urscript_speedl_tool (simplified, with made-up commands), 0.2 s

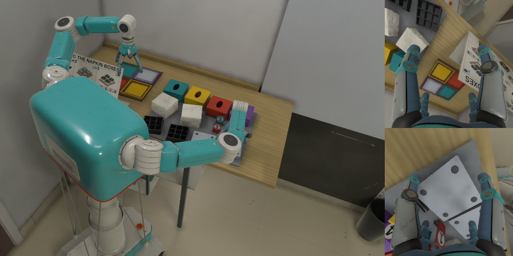R 300 1137 1081, -1 100 0, -100 -1 4, 126, tips 0 -73 123, 73 0 123, 0 73 123, -72 0 124. L -227 899 1317, -1 100 -1, -50 -1 -86, 126, tips 0 73 123, 73 0 123, 0 -72 124, -72 0 123. Base. Camera 2023, 7 70 71, 100 -9 0

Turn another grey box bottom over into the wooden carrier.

right: speedl(in_tool([-0.003, 0.003, 0.103, 0.00, 0.00, 0.00]), a=5)
right: rq_move(0)
right: set_thumb([0.000, 0.000, 0.000])
right: set_index([0.000, 0.000, 0.000])
right: set_middle([0.000, 0.000, 0.000])
right: set_ring([0.000, 0.000, 0.000])
left: speedl(in_tool([0.000, 0.000, 0.000, 0.00, 0.00, 0.00]), a=5)
left: rq_move(0)
left: set_thumb([0.000, 0.000, 0.000])
left: set_index([0.000, 0.000, 0.000])
left: set_middle([0.000, 0.000, 0.000])
left: set_ring([0.000, 0.000, 0.000])
set_base([-0.002, 0.000, 0.00])
